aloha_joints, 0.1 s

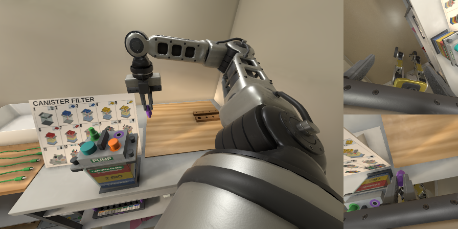R joints 116 70 -102 113 103 -98 88, 382 -315 257, 0 0 -100, -70 -71 1, 12. L joints 148 40 -116 101 134 -98 54, 362 178 417, 0 0 -100, 0 -100 0, 110. Torso joints 471. Base. Head -54 38. Camera 91 -70 507, 46 -64 -61, -81 -59 0
[2.586, 0.698, -2.017, 1.763, 2.342, -1.705, 0.943, 1.00, 2.025, 1.215, -1.789, 1.969, 1.795, -1.709, 1.530, 0.11, 0.471, 0.000, 0.000, 0.000, -0.943, 0.662]

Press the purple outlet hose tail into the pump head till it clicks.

[2.587, 0.698, -2.016, 1.762, 2.343, -1.706, 0.942, 1.00, 2.037, 1.052, -1.775, 1.970, 1.863, -1.670, 1.688, 0.00, 0.470, 0.000, 0.000, 0.000, -0.942, 0.662]
